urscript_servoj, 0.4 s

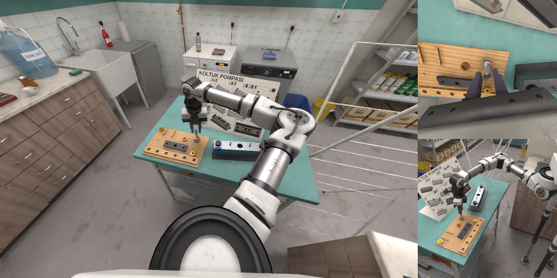R joints 43 97 -89 102 -83 89 54, 739 76 965, 0 0 -100, 9 -100 0, 24. Torso joints 667. Camera 248 2 1456, 66 1 -75, 2 -100 0
servoj([0.7461, 1.6843, -1.5576, 1.7838, -1.4529, 1.5601, 0.9473])
rq_move(198)
set_torso([0.667])

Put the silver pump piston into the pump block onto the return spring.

servoj([0.7473, 1.6715, -1.5744, 1.7880, -1.4700, 1.5453, 0.9488])
